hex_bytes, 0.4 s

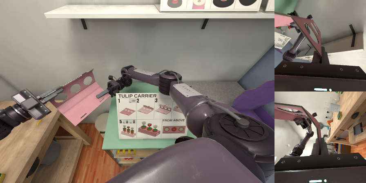R -217 451 369, -69 -6 -72, -22 97 13, 3. L -333 317 298, 56 1 83, -62 -65 43, 3. Base. Head -32 47. Camera 1544, 0 74 67, 100 0 0

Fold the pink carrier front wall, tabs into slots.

800800800800800800FFF7456A37FE800802D47FFF800800800800800
